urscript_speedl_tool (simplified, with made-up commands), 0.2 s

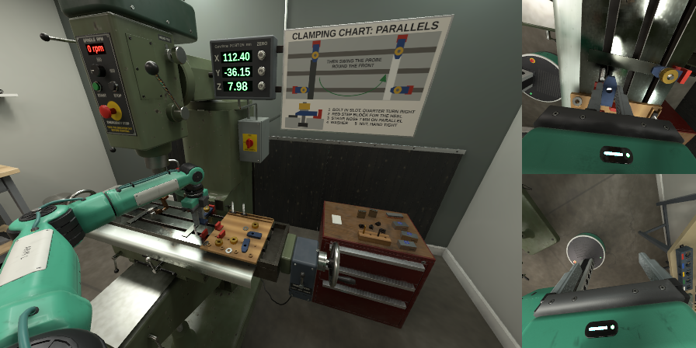R 538 171 -30, 0 100 0, 85 0 -53, 110. L -254 492 640, 0 100 1, 30 -1 95, 24. Base. Head 32 24. Camera 552, 0 41 91, 100 0 0

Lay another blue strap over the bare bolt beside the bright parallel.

right: speedl(in_tool([0.000, 0.000, 0.000, 0.00, 0.00, 0.00]), a=5)
right: rq_move(0)
left: speedl(in_tool([0.016, -0.018, 0.002, 0.05, -0.01, 0.00]), a=5)
left: rq_move(255)
set_base([0.000, 0.000, 0.00])
set_head([0.00, 0.00])
